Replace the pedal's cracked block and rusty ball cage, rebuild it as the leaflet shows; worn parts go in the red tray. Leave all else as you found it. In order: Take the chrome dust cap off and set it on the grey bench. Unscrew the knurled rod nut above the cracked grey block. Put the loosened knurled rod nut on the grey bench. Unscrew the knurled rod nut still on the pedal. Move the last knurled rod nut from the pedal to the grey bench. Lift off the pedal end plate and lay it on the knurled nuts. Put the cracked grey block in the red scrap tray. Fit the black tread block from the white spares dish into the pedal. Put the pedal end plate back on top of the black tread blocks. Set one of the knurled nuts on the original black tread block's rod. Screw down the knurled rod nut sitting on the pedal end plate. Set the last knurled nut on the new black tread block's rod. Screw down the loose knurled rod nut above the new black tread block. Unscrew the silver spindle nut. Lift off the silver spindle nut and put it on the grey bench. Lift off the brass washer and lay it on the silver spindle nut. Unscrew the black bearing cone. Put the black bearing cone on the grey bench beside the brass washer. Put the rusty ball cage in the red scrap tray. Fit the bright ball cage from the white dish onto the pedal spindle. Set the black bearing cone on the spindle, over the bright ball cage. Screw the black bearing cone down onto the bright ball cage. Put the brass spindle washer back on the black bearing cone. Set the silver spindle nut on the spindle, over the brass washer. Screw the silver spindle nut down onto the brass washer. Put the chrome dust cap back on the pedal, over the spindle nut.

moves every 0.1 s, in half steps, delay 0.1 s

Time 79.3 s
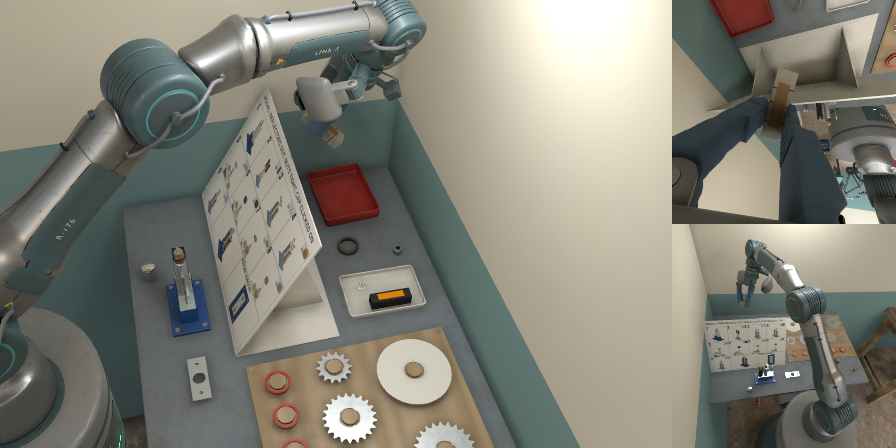C548 R499712492460591507482500402021e450649429

R542576590502446451500
R538586582505450456500
R533598572509458462500
R528606563511464467500
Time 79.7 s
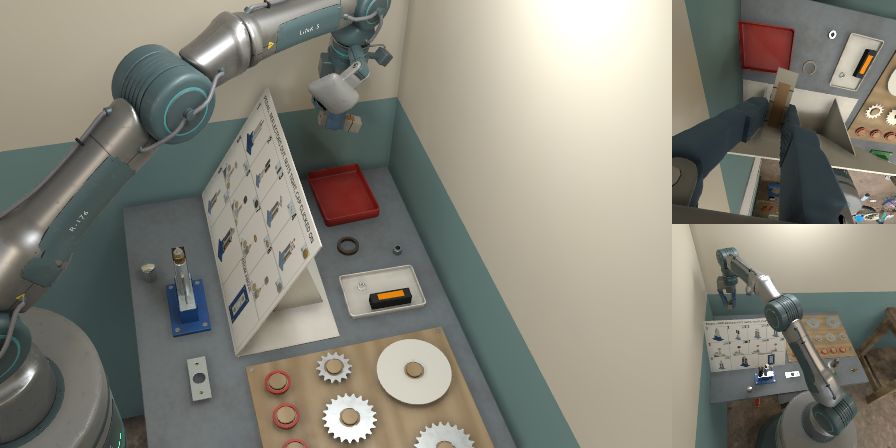C548 R508727511491600498519500402021e448661443

R522614550511470474500
R518618538509476481500
R512620526508482485500
R509614516507486489500
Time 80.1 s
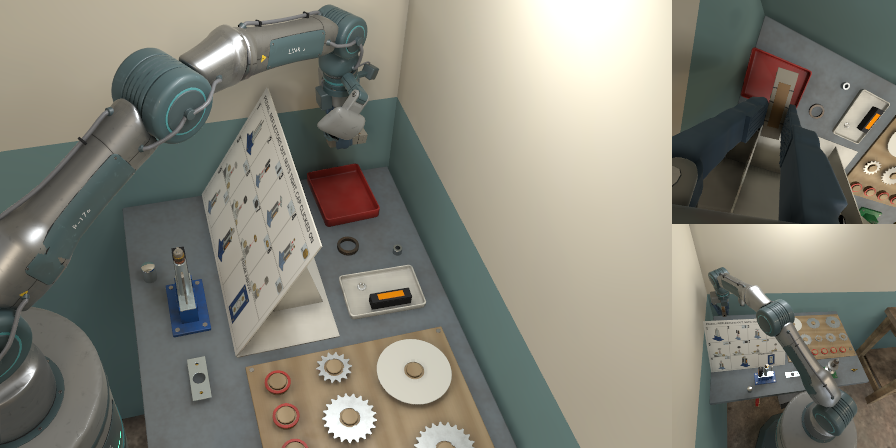C548 R513752524510599504542500409021e446669450

R504602507506492492500
R502588501503496497500
R499568498
R499552496502498499500
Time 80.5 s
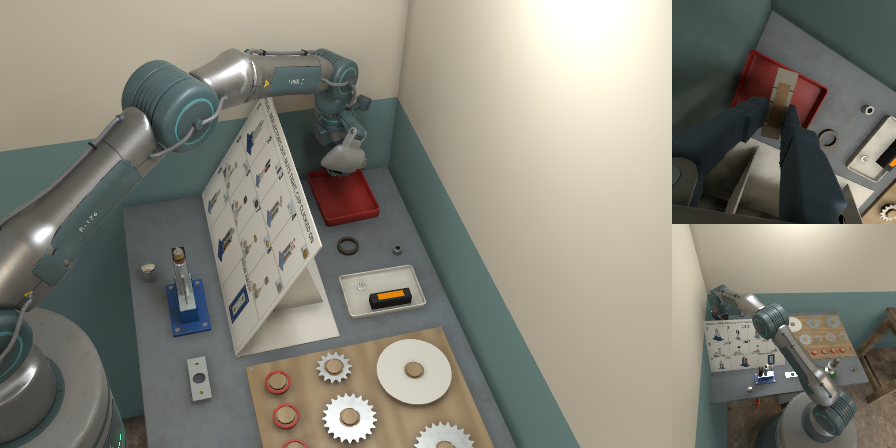C548 R514773526514599507547500411021e448676453

R498528494
hold
hold
hold
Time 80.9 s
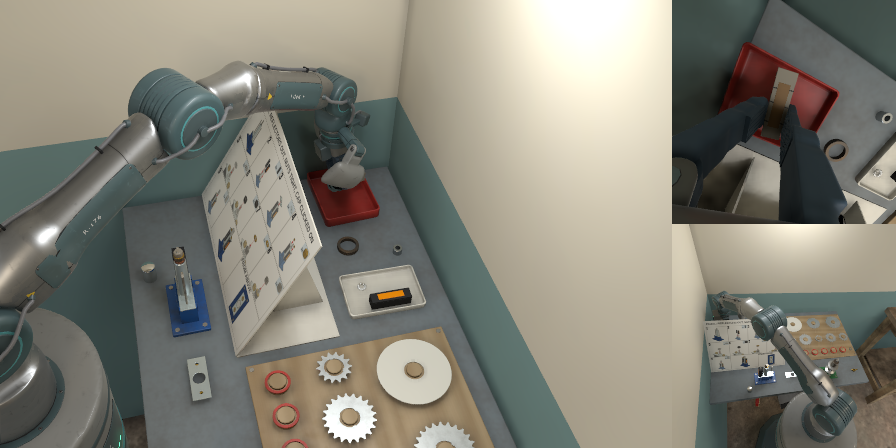C548 R514778526514599508547500412021e449677453

hold
hold
R497496497
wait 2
R497512497
R497528497
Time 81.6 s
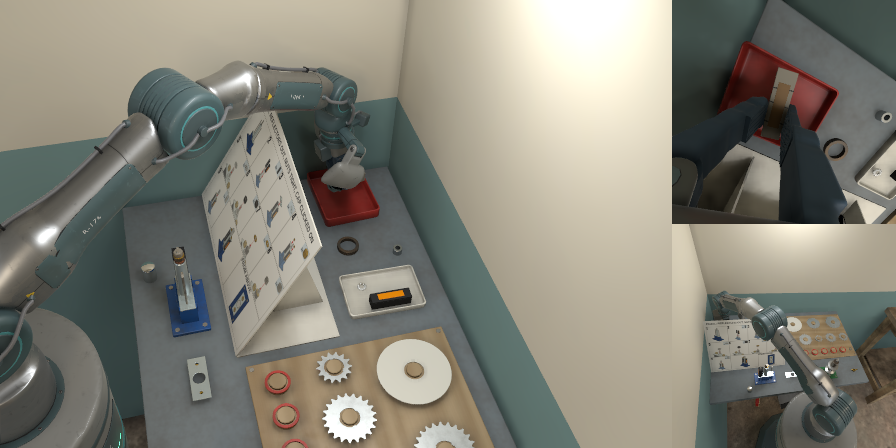C548 R514778526514599508547500412021e449677453

R497538497
R499534496
R497524497
R497516497
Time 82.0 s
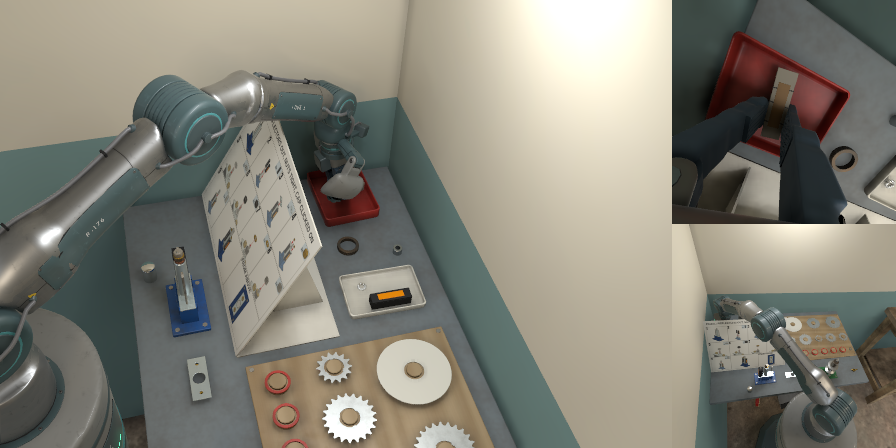C548 R514786526514599508547500412021e450681454

R498508499
R498504499500500500511
hold
hold
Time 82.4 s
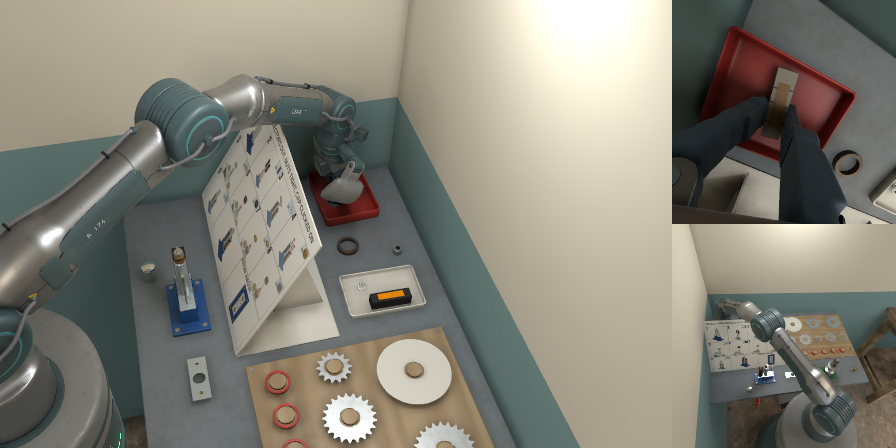C548 R514788526514599508547500412024e450683455

hold
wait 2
R499484496
R498470494
R498454492
